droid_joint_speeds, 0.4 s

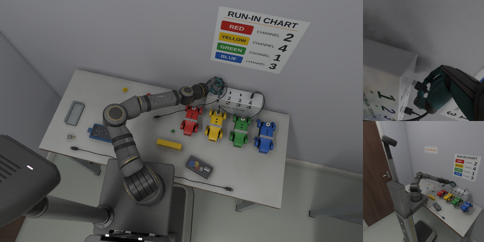R joints -38 82 -76 104 -15 -10 34, 547 -294 179, -3 -87 -49, 98 -13 17, 5, tips 15 26 90, 15 49 92, 5 38 52. Torso joints 591. Base. Camera -77 -158 1245, 38 4 -92, 10 -100 0

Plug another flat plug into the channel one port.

[0.00, 0.07, 0.01, -0.01, 0.05, 0.00, 0.02, 1.00, 0.000, 0.000, 0.000, 0.000, 0.000, 0.000, 0.000, 0.000, 0.000, 0.000, 0.000, 0.000, 0.000]
